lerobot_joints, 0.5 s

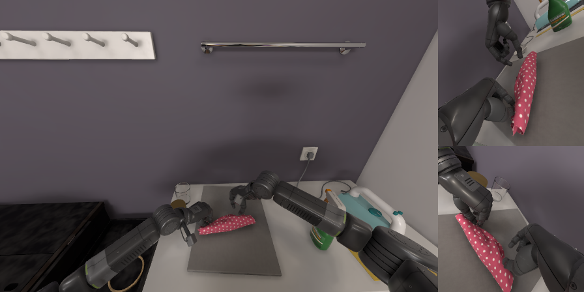R joints 66 30 -69 92 58 -64 21, 537 -55 302, -4 2 -100, 80 60 -2, 13, tips 15 27 124, 15 67 125, 7 44 74, -10 40 66, -21 39 60. L joints 36 34 -48 102 45 -45 4, 510 66 246, 22 -21 -95, -69 66 -31, 0, tips 15 -40 125, 16 -53 126, 7 -45 63, -10 -43 56, -22 -42 51. Torso joints 327. Base. Camera 94 4 822, 89 4 -45, 4 -100 0
{"right_j1.pos": 66.1, "right_j2.pos": 30.1, "right_j3.pos": -68.5, "right_j4.pos": 91.6, "right_j5.pos": 58.2, "right_j6.pos": -63.6, "right_j7.pos": 21.3, "right_grip.pos": 14, "right_thumb_x.pos": 15.2, "right_thumb_y.pos": 26.8, "right_thumb_z.pos": 124.1, "right_index_x.pos": 15.1, "right_index_y.pos": 66.5, "right_index_z.pos": 125.1, "right_middle_x.pos": 6.6, "right_middle_y.pos": 43.7, "right_middle_z.pos": 74.0, "right_ring_x.pos": -9.9, "right_ring_y.pos": 40.5, "right_ring_z.pos": 65.7, "right_little_x.pos": -21.4, "right_little_y.pos": 38.8, "right_little_z.pos": 60.0, "left_j1.pos": 36.0, "left_j2.pos": 34.2, "left_j3.pos": -47.8, "left_j4.pos": 101.7, "left_j5.pos": 44.9, "left_j6.pos": -45.5, "left_j7.pos": 3.9, "left_grip.pos": 0, "left_thumb_x.pos": 14.7, "left_thumb_y.pos": -39.5, "left_thumb_z.pos": 124.8, "left_index_x.pos": 16.4, "left_index_y.pos": -53.3, "left_index_z.pos": 125.8, "left_middle_x.pos": 6.7, "left_middle_y.pos": -44.7, "left_middle_z.pos": 62.8, "left_ring_x.pos": -10.2, "left_ring_y.pos": -43.2, "left_ring_z.pos": 55.8, "left_little_x.pos": -22.0, "left_little_y.pos": -41.7, "left_little_z.pos": 50.6, "t1.pos": 327.2, "forward.pos": 0.0, "left.pos": 0.0, "turn_left.pos": 0.0}

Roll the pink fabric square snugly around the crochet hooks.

{"right_j1.pos": 63.0, "right_j2.pos": 24.5, "right_j3.pos": -69.0, "right_j4.pos": 99.2, "right_j5.pos": 39.9, "right_j6.pos": -74.3, "right_j7.pos": 52.3, "right_grip.pos": 14, "right_thumb_x.pos": 15.4, "right_thumb_y.pos": 26.5, "right_thumb_z.pos": 124.3, "right_index_x.pos": 14.7, "right_index_y.pos": 67.2, "right_index_z.pos": 125.1, "right_middle_x.pos": 6.5, "right_middle_y.pos": 43.9, "right_middle_z.pos": 74.5, "right_ring_x.pos": -9.9, "right_ring_y.pos": 40.5, "right_ring_z.pos": 65.7, "right_little_x.pos": -21.2, "right_little_y.pos": 38.8, "right_little_z.pos": 60.0, "left_j1.pos": 36.1, "left_j2.pos": 34.1, "left_j3.pos": -47.8, "left_j4.pos": 101.5, "left_j5.pos": 45.0, "left_j6.pos": -45.4, "left_j7.pos": 3.8, "left_grip.pos": 0, "left_thumb_x.pos": 16.7, "left_thumb_y.pos": -56.6, "left_thumb_z.pos": 118.3, "left_index_x.pos": 19.2, "left_index_y.pos": -36.9, "left_index_z.pos": 119.1, "left_middle_x.pos": 6.8, "left_middle_y.pos": -44.7, "left_middle_z.pos": 62.7, "left_ring_x.pos": -10.8, "left_ring_y.pos": -43.5, "left_ring_z.pos": 55.5, "left_little_x.pos": -21.4, "left_little_y.pos": -41.2, "left_little_z.pos": 51.2, "t1.pos": 327.2, "forward.pos": 0.1, "left.pos": 0.0, "turn_left.pos": 0.0}
